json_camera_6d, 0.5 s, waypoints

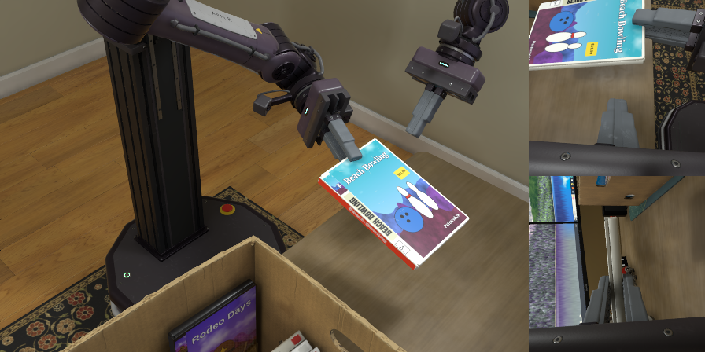R 132 -27 966, 40 76 -51, -20 61 77, 13. L 244 -77 1017, -47 88 11, -71 -45 54, 0. Camera 828, 0 -77 -64
{"right": {"position": [0.132, -0.027, 0.966], "rotation": [-0.893, 0.210, -0.397, -0.196, 0.613, 0.766], "gripper": 0.013}, "left": {"position": [0.244, -0.077, 1.017], "rotation": [-0.524, -0.180, -0.833, -0.710, -0.448, 0.543], "gripper": 0.000}}

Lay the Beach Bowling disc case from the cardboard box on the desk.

{"right": {"position": [0.131, 0.060, 1.040], "rotation": [-0.894, 0.210, -0.397, -0.194, 0.615, 0.764], "gripper": 0.000}, "left": {"position": [0.243, 0.011, 1.090], "rotation": [-0.524, -0.180, -0.833, -0.710, -0.448, 0.543], "gripper": 0.000}}
